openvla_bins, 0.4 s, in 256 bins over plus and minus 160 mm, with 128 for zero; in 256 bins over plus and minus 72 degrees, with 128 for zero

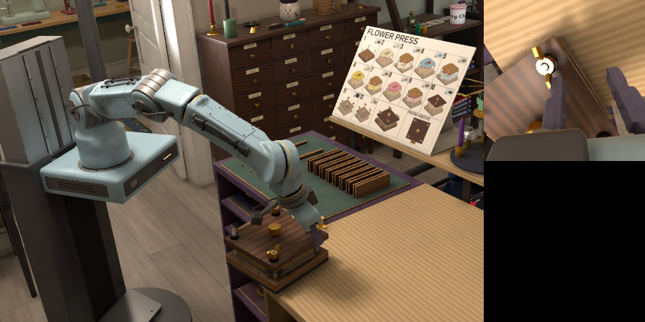R 147 152 1265, 40 78 48, 32 37 -87, 42. Base. Camera 788, -10 -90 -42

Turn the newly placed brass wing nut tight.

134 118 149 128 128 128 148 128 128 128
